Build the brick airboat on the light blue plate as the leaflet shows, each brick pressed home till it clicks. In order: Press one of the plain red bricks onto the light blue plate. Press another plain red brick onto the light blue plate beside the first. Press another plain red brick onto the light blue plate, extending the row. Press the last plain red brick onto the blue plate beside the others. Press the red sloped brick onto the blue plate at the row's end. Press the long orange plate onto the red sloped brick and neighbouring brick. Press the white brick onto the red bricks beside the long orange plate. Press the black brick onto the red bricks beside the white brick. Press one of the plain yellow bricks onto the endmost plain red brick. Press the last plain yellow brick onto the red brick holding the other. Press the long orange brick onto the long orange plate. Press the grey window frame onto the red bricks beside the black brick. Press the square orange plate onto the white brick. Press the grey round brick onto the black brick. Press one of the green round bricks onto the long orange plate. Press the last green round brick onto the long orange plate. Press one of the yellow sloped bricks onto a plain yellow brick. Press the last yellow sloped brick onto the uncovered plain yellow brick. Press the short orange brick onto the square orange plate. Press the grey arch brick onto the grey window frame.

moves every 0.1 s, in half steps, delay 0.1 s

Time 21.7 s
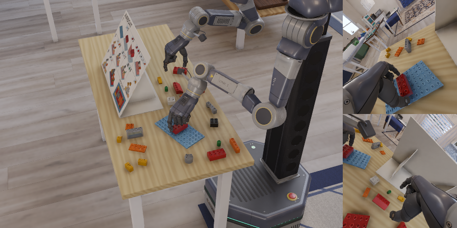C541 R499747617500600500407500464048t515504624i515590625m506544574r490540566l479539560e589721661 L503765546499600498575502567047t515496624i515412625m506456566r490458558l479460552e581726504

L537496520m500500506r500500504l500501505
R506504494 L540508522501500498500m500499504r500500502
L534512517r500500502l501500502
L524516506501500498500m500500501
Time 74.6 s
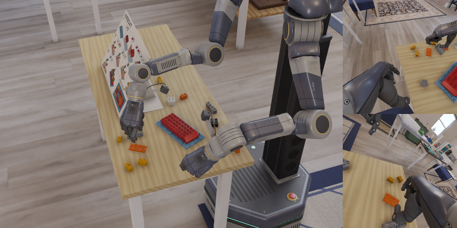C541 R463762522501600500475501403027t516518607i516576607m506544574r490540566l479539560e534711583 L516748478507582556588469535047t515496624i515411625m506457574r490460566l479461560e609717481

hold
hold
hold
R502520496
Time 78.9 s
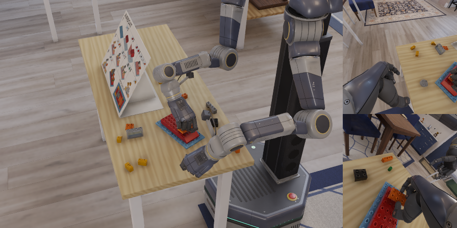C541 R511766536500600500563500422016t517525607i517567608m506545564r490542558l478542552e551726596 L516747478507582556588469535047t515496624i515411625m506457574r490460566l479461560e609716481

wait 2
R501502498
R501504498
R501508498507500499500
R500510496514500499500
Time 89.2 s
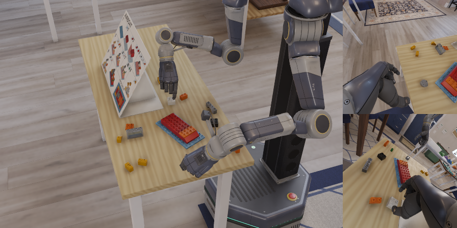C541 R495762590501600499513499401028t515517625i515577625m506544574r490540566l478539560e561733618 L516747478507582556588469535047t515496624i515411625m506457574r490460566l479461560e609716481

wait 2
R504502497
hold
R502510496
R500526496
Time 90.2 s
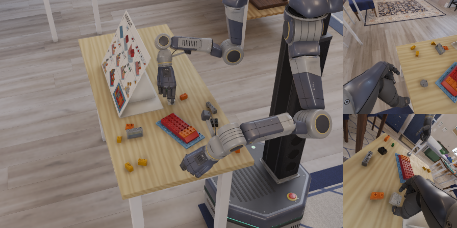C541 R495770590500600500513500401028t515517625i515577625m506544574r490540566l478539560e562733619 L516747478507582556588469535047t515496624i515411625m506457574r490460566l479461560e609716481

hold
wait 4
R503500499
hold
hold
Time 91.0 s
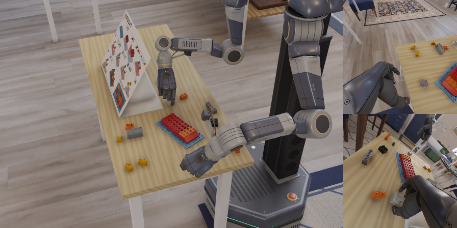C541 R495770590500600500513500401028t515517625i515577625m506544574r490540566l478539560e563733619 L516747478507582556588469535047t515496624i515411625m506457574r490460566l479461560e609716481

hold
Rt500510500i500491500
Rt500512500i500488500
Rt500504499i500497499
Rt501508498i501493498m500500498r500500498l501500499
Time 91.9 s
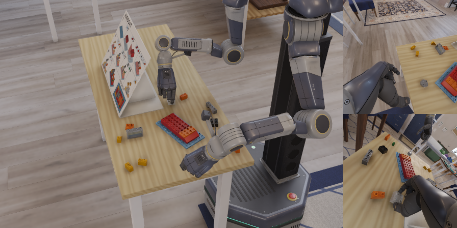C541 R495769590500600500513500401014t515527624i516568625m506544571r490540563l479539557e562733619 L516747478507582556588469535047t515496624i515411625m506457574r490460566l479461560e609716481

R506452485502510501500m500500497l501501498
R511442463502526501500m500500497r500500497l500500498
R518454439500538500500
R521478420500548500500m500500497r500501497l500500498
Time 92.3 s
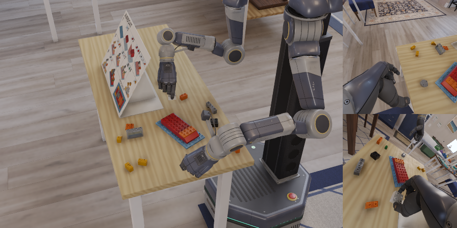C541 R496758583500600500496500400014t515527624i516568625m506544567r490540560l479539554e564733621 L516747478507582556588469535047t515496624i515411625m506457574r490460566l479461560e609716481

R522498414501554498500
R521504416501556498500m500500497r500501498l500501498
R522504418500556500500
R523502417500556500500
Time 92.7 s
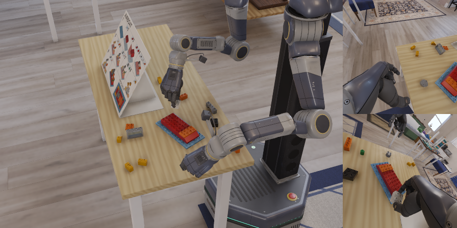C541 R501757565500600501457501410014t515527624i516568625m506544564r490541557l478540552e568733628 L516747478507582556588469535047t515496624i515411625m506457574r490460566l479461560e609716481

R522502414500554500500m500501499r500501499l500501499
R523502412499548502500
R521508425499540502500
R515514444500528500500r499501499l500501500
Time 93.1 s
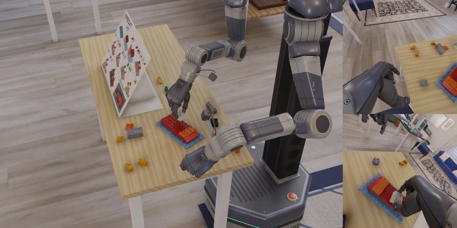C541 R505758547500600501428500430014t515527624i516568625m506545563r490542556l478541551e565733622 L516748478507582556588469535047t515496624i515411625m506457574r490460566l479461560e609716481

R509514466498516499500
hold
R504504497
hold
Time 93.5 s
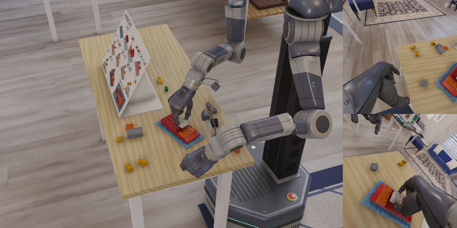C541 R506759543500600500423500436014t515527624i516568625m506545563r489542556l478542551e564733620 L516747478507582556588469535047t515496624i515411625m506457574r490460566l479461560e609716481

hold
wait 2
R502504496
hold
hold
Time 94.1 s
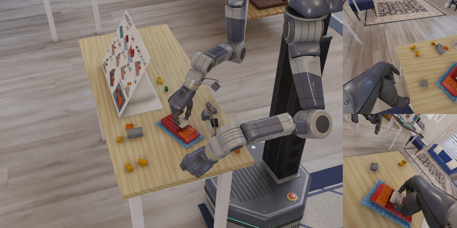C541 R506759543500600500423500436014t515527624i516568625m506545563r489542556l478542551e564733620 L516747478507582556588469535047t515496624i515411625m506457574r490460566l479461560e609716481

Rt503517495r500501500
hold
R503506499
R502514496502504501500
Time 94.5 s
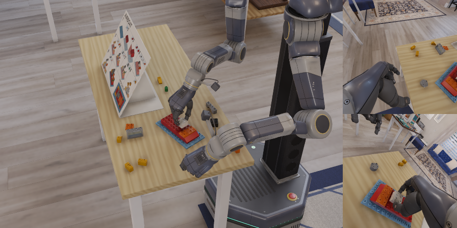C541 R506760543500600500423500436014t516527624i516568625m506545563r490543556l478542551e564733620 L516747478507582556588469535047t515496624i515411625m506457574r490460566l479461560e609716481

R502522496502506501500
R503518495502504501500
R504512497
R505506496
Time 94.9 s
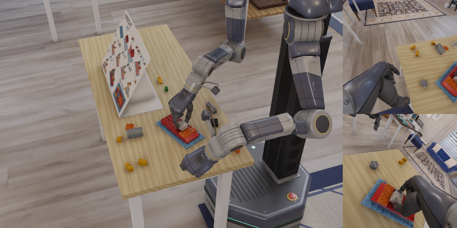C541 R506763543499600501422500438014t516527624i516568625m506545563r490543556l478542551e565733620 L516747478507582556588469535047t515496624i515411625m506457574r490460566l479461560e609716481

R505506496
hold
R501508498
R501510498
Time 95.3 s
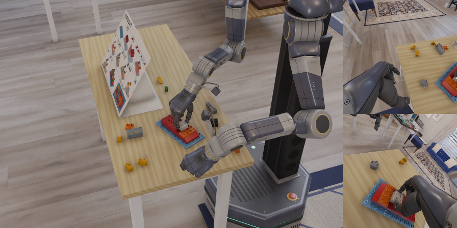C541 R506763542499600501422500438014t516527624i516568625m506545563r490543556l478542551e565733621 L516747478507582556588469535047t515496624i515411625m506457574r490460566l479461560e609716481

R503510499
hold
hold
R501514498t504525492i503476492
R501518498t504529489i503473490
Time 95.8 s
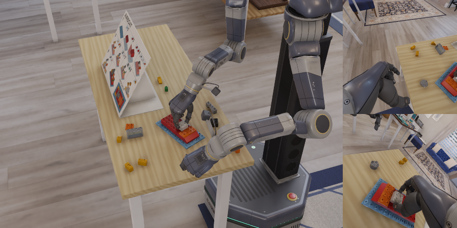C541 R506763542499600500422500438014t516527624i516568625m506545563r490543556l478542551e565733621 L516747478507582556588469535047t515496624i515411625m506457574r490460566l479461560e609716481

R503520499i503473490
R503522499
hold
hold
R502514501t502515496i502486496
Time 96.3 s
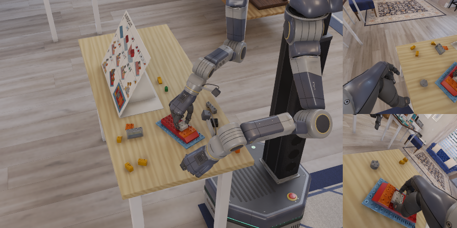C541 R506764542499600500422499438014t515527624i515567624m506545563r490543556l478542551e565733621 L516747478507582556588469535047t515496624i515411625m506457574r490460566l479461560e609716481

R502510501t500499500i500499500
R502508501t500498500i500501500
R502504501t500498500i500502500
R503502499t500497500i500503500
R503496499t500492500i500507500m500499503r500499502l500499501
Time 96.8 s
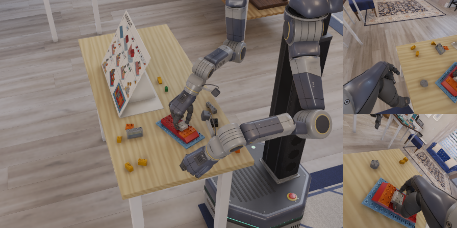C541 R506764543500600501422500438018t515524624i515570625m506545563r490543556l478542551e565733621 L516748478507582556588469535047t515496624i515411625m506457574r490460566l479461560e609716481

R509476500500502500500m500500506r500500504l501498505
R521456503500506500500i500504501m500500506r500499504l500499503
R554464514500524500500m500500506l501499505
R582482525501542498500m500499505r500497504l501499504
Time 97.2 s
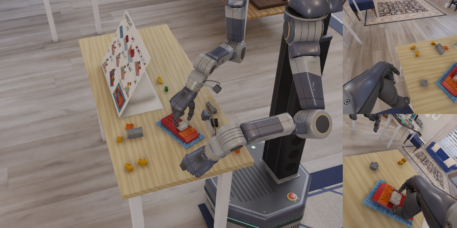C541 R509758544499600500419500441028t515517624i514577625m506544569r490542560l478540555e565733622 L516747478507582556588469535047t515496624i515411625m506457574r490460566l479461560e609716481

R593496530501554498500m500499504r500498504
R589502528500558500500t500500501l501499502
R586508527500558500500r500500502
R581514526501552498500r500500502l500500501
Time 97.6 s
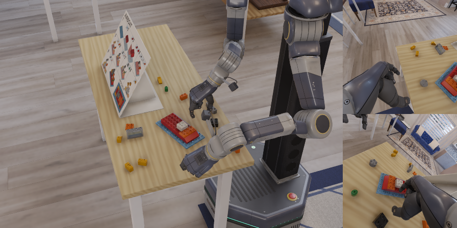C541 R528756550499600500403499477028t515517624i515577626m506543574r490540564l479539559e565733625 L516747478507582556588469535047t515496624i515411625m506457574r490460566l479461560e609716481

R557530517501540498500
R530542507501526498500
R512532502503514499500
hold
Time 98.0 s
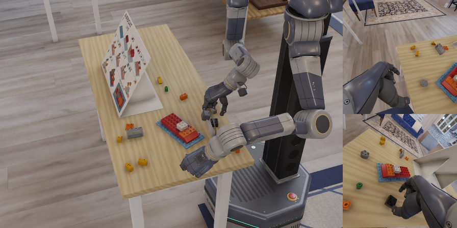C541 R538762554500600500400500503028t515517625i515577626m506543574r490540566l478539560e565733624 L516747478507582556588469535047t515496624i515411625m506457574r490460566l479461560e609716481

R504504497
hold
hold
hold
R502520496
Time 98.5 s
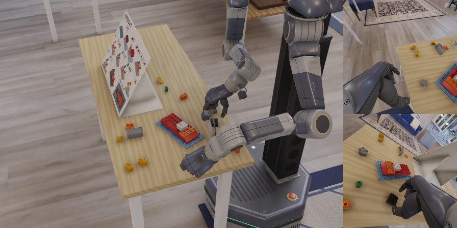C541 R538762554500600500400500504028t515517625i515577626m506543574r490540566l478539560e565733624 L516747478507582556588469535047t515496624i515411625m506457574r490460566l479461560e609716481

R503536495
R502538496500498500500
R502532496
R503522499
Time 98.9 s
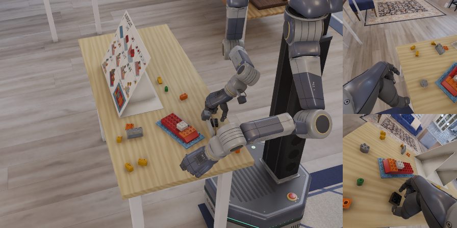C541 R538769554500600500400500503028t515517625i515577626m506543574r490540566l478539560e564733626 L516747478507582556588469535047t515496624i515411625m506457574r490460566l479461560e609716481

hold
hold
hold
Rt500509500i500491500
Rt501503499i501497499
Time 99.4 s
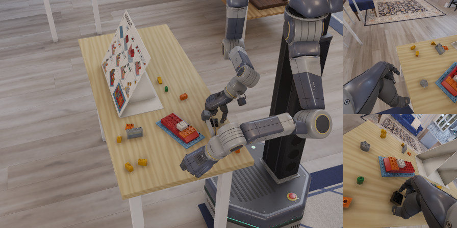C541 R538770554500600500400500503025t515519625i515575626m506543574r490540566l478539560e564733626 L516747478507582556588469535047t515496624i515411625m506457574r490460566l479461560e609716481

Rt501510498i501491498m500500499r500500499l500500499
Rt500505500i500494500m500500501r500500501l501500500
Rt500502501i500498501
Rt500501500i500499500m500500501r500500501
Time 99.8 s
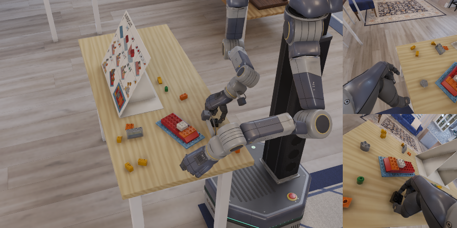C541 R538770554500600500400500503017t515524625i515569626m507543574r490540566l479539560e564733626 L516747478507582556588469535047t515496624i515411625m506457574r490460566l479461560e609716481

R502504496t500508498i501492498m500500498r500501498l500500498
Rt501515496i502485496m500500497r500500497
R502492496t501516495i502485495m500500497r500500497l501500497
R504472497t501518495i502482495m500500497r500500497
R496448498500492500500m500500497r500500497l501501497
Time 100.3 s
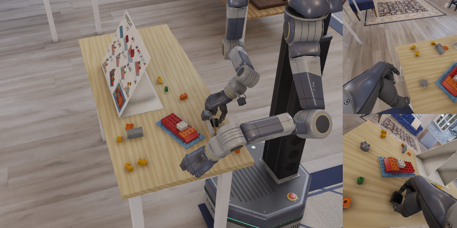C541 R538768554500600500400500503014t515526624i515567625m507543571r490540563l479539557e564733625 L516747478507582556588469535047t515496624i515411625m506457574r490460566l479461560e609716481

R484430496500480500500t502518495m500500497r500500497
R461438492500466500500m500500497r500500497l500500498
R432468488500454500500m500500497r500501497l500500498
R411492488500448500500
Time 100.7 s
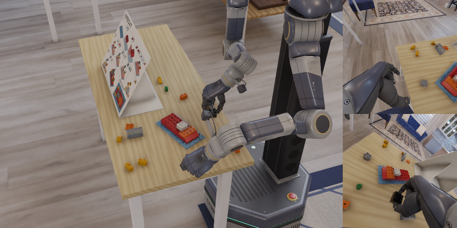C541 R532755553501600500401501484014t515526624i515567625m507543567r490540560l479540554e565733626 L516747478507582556588469535047t515496624i515411625m506457574r490460566l479461560e609716481

R405500487500446500500m500500497r500501498l500501498
R407502486499448502500
R412502486499454502500
R426508489499466502500t501518495m500501499r500501499l500501499
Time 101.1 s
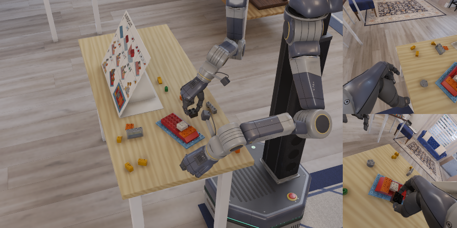C541 R511754551501600501415501448014t515526624i515567625m507543564r490541557l479541552e565733624 L516747478507582556588469535047t515496624i515411625m506457574r490460566l479461560e609716481

R448516492499478502500
R471516495499486502500
R490510497m500501499r499501499
hold
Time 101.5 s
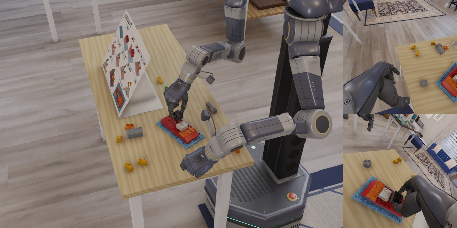C541 R500756549500600500424500435014t515526624i515567625m507544563r490542557l478542551e564733621 L516748478507582556588469535047t515496624i515411625m506457574r490460566l479461560e609716481

hold
hold
R502502496
R502504496
R502514496498500499500
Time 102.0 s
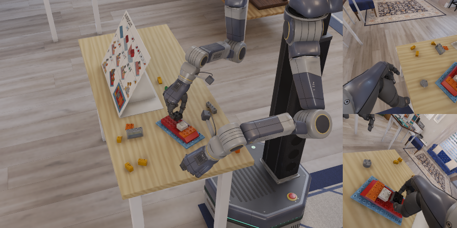C541 R501756549500600500424500435015t515526624i515567625m507545562r490542556l478542551e564733621 L516747478507582556588469535047t515496624i515411625m506457574r490460566l479461560e609716481

R503524495
R502528496498500499500
R503526495
R502520496
